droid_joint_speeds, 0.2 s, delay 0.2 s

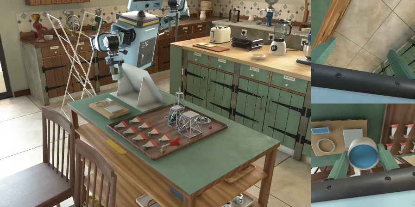R joints 86 91 -60 63 -96 90 70, 328 -776 1119, 20 -10 -97, 97 -13 21, 59. L joints 124 -2 -69 77 -70 113 -93, 361 -65 1306, 0 0 -100, 0 100 0, 110. Torso joints 502. Base. Camera 1389 -2203 1692, -45 80 -40, 88 48 -1

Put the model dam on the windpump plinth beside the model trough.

[0.24, 0.22, -0.99, 0.01, 0.31, -0.31, 0.06, 0.55, -0.02, 0.00, -0.01, -0.01, -0.01, -0.01, -0.01, 0.00, 0.004, 0.000, 0.000, 0.00]
